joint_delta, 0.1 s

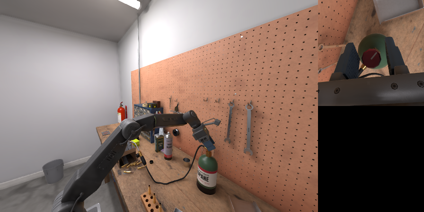R joints 2 39 58 -35 65 67, 601 -159 1153, 31 -53 -79, -86 -50 0, 44. Camera 74 -425 1446, 58 80 -16, 81 -58 0

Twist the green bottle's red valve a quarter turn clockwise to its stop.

R496496481505521489506
